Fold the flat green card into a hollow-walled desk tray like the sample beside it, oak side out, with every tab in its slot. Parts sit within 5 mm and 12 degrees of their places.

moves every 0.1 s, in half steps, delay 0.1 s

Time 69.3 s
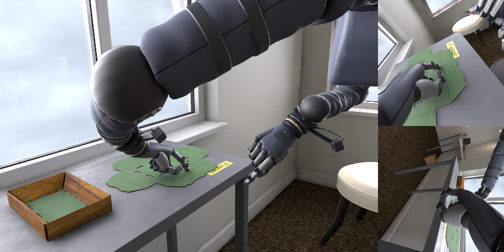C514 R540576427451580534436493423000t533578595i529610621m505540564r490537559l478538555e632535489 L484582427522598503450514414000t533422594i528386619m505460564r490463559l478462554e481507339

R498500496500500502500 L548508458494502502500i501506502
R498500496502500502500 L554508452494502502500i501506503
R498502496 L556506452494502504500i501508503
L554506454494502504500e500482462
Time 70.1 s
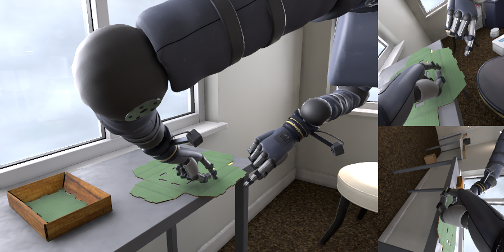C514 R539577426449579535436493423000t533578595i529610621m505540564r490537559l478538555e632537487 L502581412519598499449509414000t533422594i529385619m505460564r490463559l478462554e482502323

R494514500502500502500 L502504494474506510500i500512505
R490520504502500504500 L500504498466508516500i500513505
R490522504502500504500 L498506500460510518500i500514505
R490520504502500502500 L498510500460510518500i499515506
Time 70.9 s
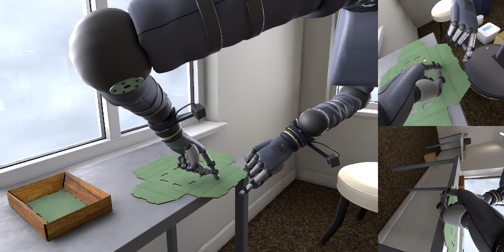C514 R537583426447576537437493423000t533578595i529610621m505540564r490537559l478538555e632538485 L501577413509596474444483419000t533422594i533385619m505460564r490463559l478462554e477497335

R498498506 Li494518506
R488496522 Li494519506
R478492536500498500500 Li493520506
R476482532 L500528486486502508500i493521506
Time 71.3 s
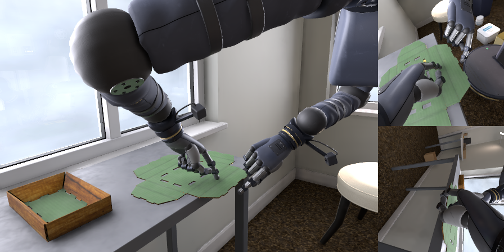C514 R536582429447576537437493423000t533578595i529610621m505540564r490537559l478538555e632538486 L501576413509596474444483419000t533422594i532385620m505460564r490463559l478462554e477497335

R480472520 L500528486i493522506
R480464514i498499501e478486522 L502528482486502508500i492523506
R478462514i497499501 L502528482484502508500i492524506
R474464518498502500500 L502528480484502506500i494525506
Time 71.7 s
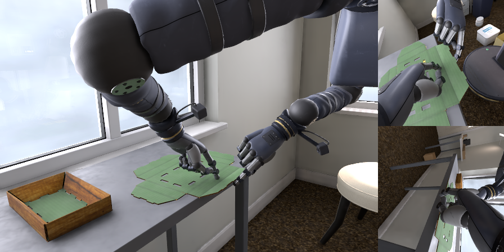C514 R533576432446576536438493422000t533578595i533611621m505540564r490537559l478538555e628534491 L502576413510596474444484418000t533422594i529387620m505460564r490463559l478462554e477497335

R470470522496502498500i496498501 L502528480484502506500
R464478526494502494500i495498501 L502528478484502506500i496526506
R462488528494504492500 L502528478
R464494526494504494500 Li497527506
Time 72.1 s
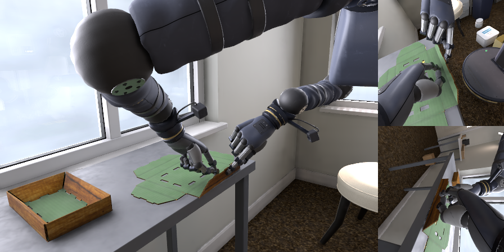C514 R528571436449579533438493422000t533578595i533610621m505540564r490537559l478538555e623531496 L503576413512596473445484418000t533422594i526387620m505460564r490463559l478462554e477497335

R472498520496504496500i494498502
R488500508500504498500i491498502 L498526484i498528506
R506502494506508500500i489497502 L498522488486504510500i498529506
R522504482510512498500i489499501 L496510494488504512500t501501500e494490520
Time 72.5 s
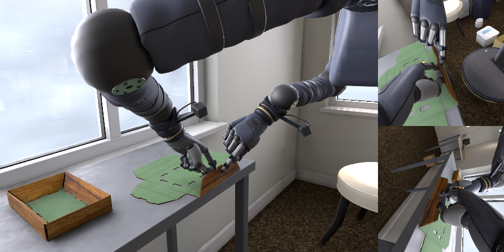C514 R525571437451581531438493422000t533578595i533611621m505540564r490537559l478538555e619529498 L503576413512595473445484418000t532422595i527388621m505460564r490463559l478462554e477497335

R536504478512514498500i491499500 L496496500492504516500i498528505e492482520
R544506490514514496500 L496484512496502518500
R544506504514514492500 L494476530500500520500i499511501
R534506512512512490500i503499500 L478472562506500522500i502488499
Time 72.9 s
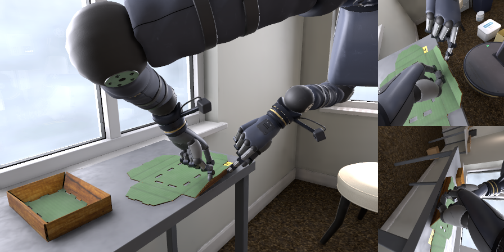C514 R533571435456579543432502427000t533578595i523610621m505540564r490537559l478538555e623533493 L502573415504596472446478419000t533423595i525415626m505460564r490463559l478462554e476495337

R524506516510510492500i506500500 L459480584510502522500t500499500i503478497
R514506516508510492500 L447498592508500518500i503478496
R508506514508508492500 L445512586506500514500e501504572
R504506514508508492500i501500500 L458524562506500508500i501494498e506510556
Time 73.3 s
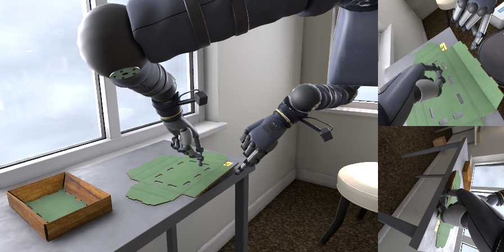C514 R538572439464578551427511433000t533578595i528610621m505540564r490537559l478538555e625535491 L493571432490597477449475418000t533422595i528394623m505460564r490463559l478462554e475494348

R500504514506506494500 L474530534504500504500i500498499
R498502508504504498500 L486538506
L488544488
L490544484
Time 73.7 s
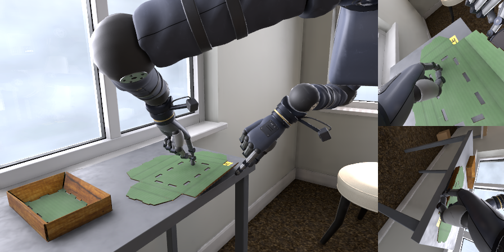C514 R539573441469577556425516436000t533578595i529610621m505540564r490537559l478538555e623535490 L487574439489598482449479417000t533422595i531391621m505460564r490463559l478462554e476496356

L494542488i497501501
Li496502501
Li495503502
Li495504502
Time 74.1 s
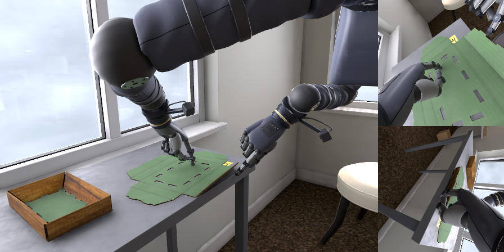C514 R539573441469577556425516436000t533578595i529610621m505540564r490537559l478538555e623535490 L487575439491599485448483416000t533422595i532387620m505460564r490463559l478462554e477498353

R498500504 Li494504502
R484502512500498498500 Li494505502
R460502526500492498500 Li494505502
R452498530498490498500e468480528 Li494506503
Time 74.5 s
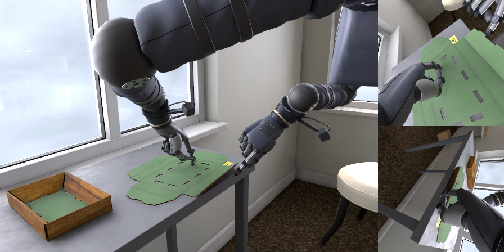C514 R537573442468577556426516435000t533578595i529610621m505540564r490537559l478538555e623535490 L487575439491599486448483416000t533422595i531388620m505460564r490463559l478462554e477498353

R462490526496494498500 L500536492i494506503
R472482520494498496500 L502536488i493506503
R474476520494500494500 L504536486
R472474522494502492500i497501500 L504536488
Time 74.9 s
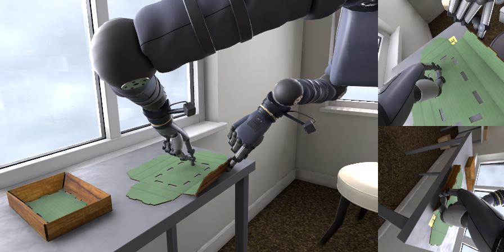C514 R531570445468579552430517431000t533578595i533609621m505540564r490537559l478538555e617532495 L488575438491599486448483416000t533422595i528388621m505460564r490463559l478462554e477498353

R468476524494504492500i496501500
R464480528492504492500
R464488528490504492500i493501500 Li498507502
R468494526492504494500i492501500
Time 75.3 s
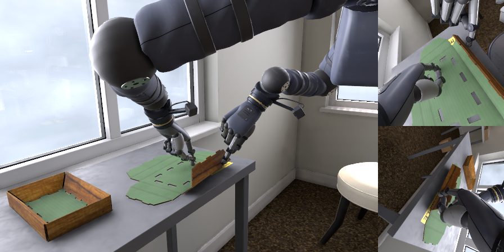C514 R526565448473584547431518429000t533578595i535609621m505540564r490537559l478538555e611528498 L488575438491599486449483416000t533422595i526389621m505460564r490463559l478462554e477498352

R480502518498506496500i492501500 Li499506502
R488506510i493501499 Li499507502
Ri493501500 Li500507502
hold
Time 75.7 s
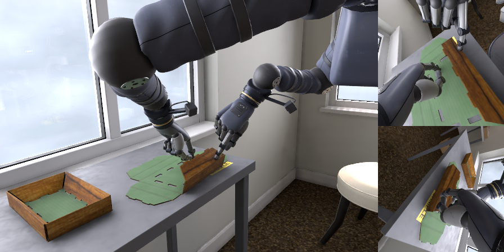C514 R524565450475586545431517430000t533578595i528609621m505540564r490537559l478538555e609526499 L488575438491599486449483416000t533422595i527389621m505460564r490463559l478462554e477498352

Ri495500500 Li500508503
Ri497500500 Li500508503
Li500509503
R494506506 Li500508503
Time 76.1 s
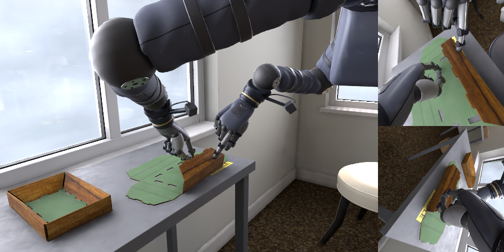C514 R524565450475586546431517430000t533578595i525611621m505540564r490537559l478538555e609527499 L488575438491599486449483416000t533422595i528389621m505460564r490463559l478462554e477498352

R490506510496502496500 Li501509503
R482506516492500492500
R476502524486498492500i499499500 L498536488i501509504
R472496526482496494500i500499500 L496536488
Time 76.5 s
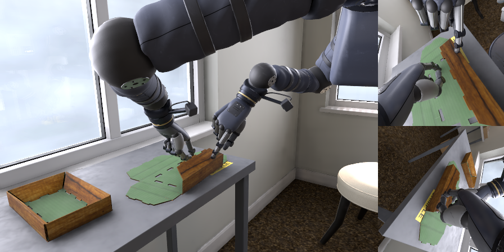C514 R522565451478588542432517429000t533578595i524611621m505540564r490537559l478538555e608526500 L488575439491599486449483415000t533422595i528389621m505460564r490463559l478462554e477498352

R474496526480496494500i501499500 L494536490
R474502526478496494500 L494538492
R478510524476498492500i502499501 L496536492i499508503
R480516520474498490500i502499501 L496536492i498508503
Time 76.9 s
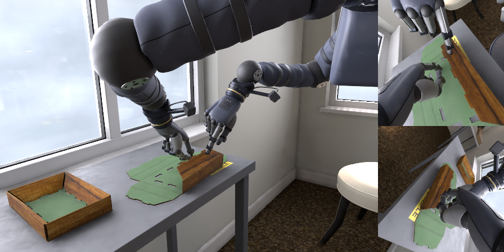C514 R517564455480594527435508424000t533578595i526611621m505540564r490537559l478538555e607521504 L487575439491599486449483416000t533422595i531389621m505460564r490463559l478462554e477498353

R484520516476498490500i503498501 L498532492i497508503
R488522512478498490500 L500524494
R492520508486500490500 L502502496i496507502
R494514506492500492500 L502478496i496507502
